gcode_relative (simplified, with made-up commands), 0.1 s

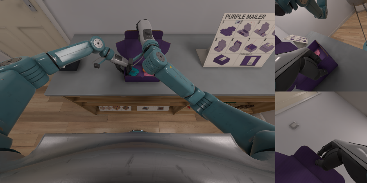R 619 -14 1009, 84 12 -54, 53 7 84, 0, tips 18 39 124, 26 54 125, 4 52 124. L 538 78 799, 0 -11 -99, 6 99 -11, 3, tips 16 -36 124, 22 -54 125, 5 -54 125. Base. Head 0 63. Camera 157 0 1278, 45 0 -89, 0 -100 0

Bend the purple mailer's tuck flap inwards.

T1 G91 G1 X-1.6 Y-0.1 Z-1.5 A0.7 B-4.1 C-0.2 S0.0
T2 G91 G1 X0.0 Y0.0 Z0.0 A0.0 B0.0 C0.0 S0.0
